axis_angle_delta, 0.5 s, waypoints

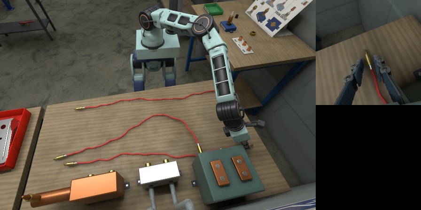R 683 389 895, 13 54 -83, 99 -7 12, 28. Base. Camera 925 -18 1592, -57 3 -82, 7 100 -2

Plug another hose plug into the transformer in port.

position: 0.2 0.6 -0.8; rotation: 0.61 -0.60 -0.52 0.3
